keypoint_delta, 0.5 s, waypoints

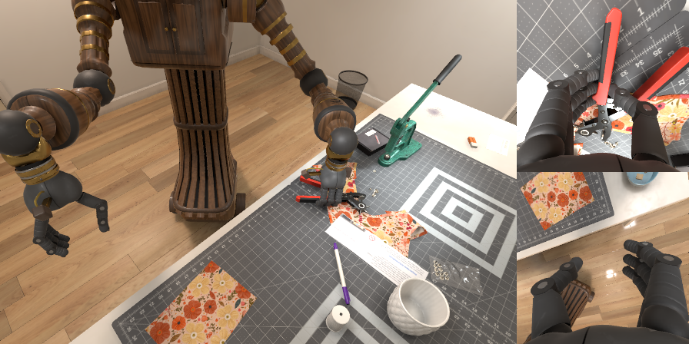R -346 533 311, 22 94 -26, -86 6 -50, 62, tips 0 -41 145, 23 39 146, 0 39 146, -23 39 146. L 246 717 571, 0 100 -5, -5 5 100, 11, tips 0 15 145, 23 -12 147, 0 -13 147, -23 -14 146. Camera 740, 3 73 69, 100 -4 0

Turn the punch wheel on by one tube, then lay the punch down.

R500500500496500498503500502t500500500i500500500m500500500r500500500 L500499500499501521501499478t500510501i500490500m500488500r500487500
